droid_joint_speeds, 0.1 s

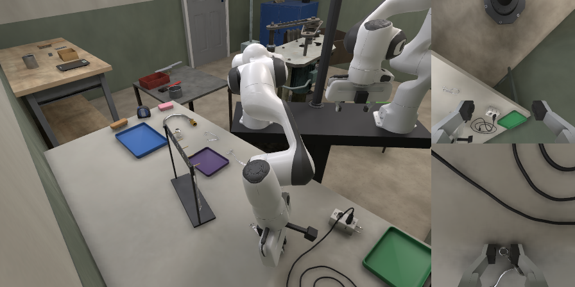R joints -3 64 11 58 9 53 103, 853 -269 14, 8 30 -95, 96 -28 0, 19. L joints 43 -2 3 127 0 55 46, 419 -15 235, 0 0 -100, 0 100 0, 80. Camera 1285 -354 696, -79 -16 -59, -15 99 -6

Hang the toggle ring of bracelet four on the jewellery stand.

[0.00, 0.00, 0.00, 0.00, 0.00, 0.00, 0.00, 0.82, 0.00, 0.00, 0.00, 0.00, 0.00, 0.00, 0.00, 0.00]
